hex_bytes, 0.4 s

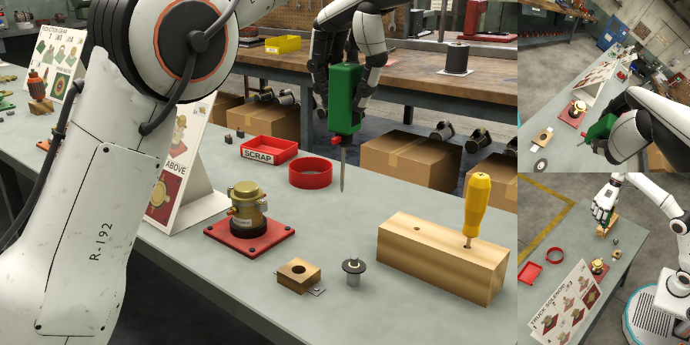R 128 206 728, -1 100 3, -70 -3 72, 36, tips 24 39 176, 29 96 178, 5 97 179, -18 90 173, -39 94 155. Base. Camera 499, -2 42 91, 100 4 0

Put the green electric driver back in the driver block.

61140286C7F37D48B1D7280E7FF808800800800800800800800800800800800800800800800
